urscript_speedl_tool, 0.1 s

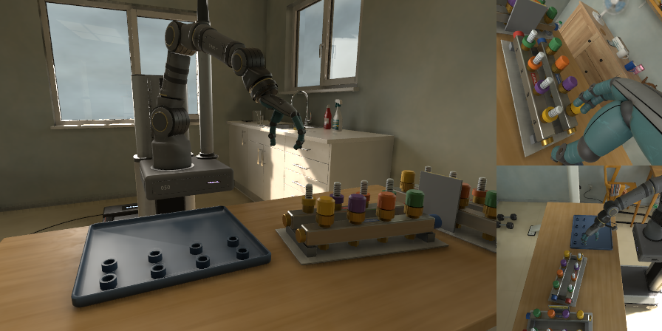R 87 93 680, 1 100 0, 74 0 -67, 57, tips 13 4 105, 20 73 105, 6 74 106. Base. Camera 307, 0 21 98, 100 0 0

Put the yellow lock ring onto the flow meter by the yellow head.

speedl(in_tool([0.000, 0.000, 0.000, 0.00, 0.00, 0.00]), a=5)
rq_move(76)
set_thumb([0.000, 0.000, 0.000])
set_index([0.000, 0.000, 0.000])
set_middle([0.000, 0.000, 0.000])
set_base([0.000, 0.000, 0.00])
